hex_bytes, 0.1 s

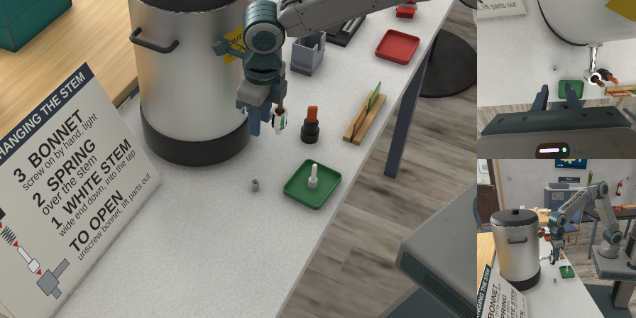R 46 914 940, 0 100 1, 46 0 89, 32. Camera 1105, 1 73 68, 100 -1 0

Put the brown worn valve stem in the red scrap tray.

7FF8F97BA800800800BDE
